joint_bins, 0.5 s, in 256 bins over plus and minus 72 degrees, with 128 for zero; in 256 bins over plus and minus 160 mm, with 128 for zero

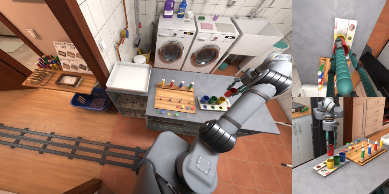R joints -1 13 56 49 -24 81 -25, 726 -110 206, 9 -2 -100, -17 -98 1, 53. Torso joints 822. Base. Camera -5 207 839, 41 29 -87, 57 -82 0

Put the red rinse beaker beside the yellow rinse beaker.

145 115 157 90 125 137 120 98 128 128 128 128
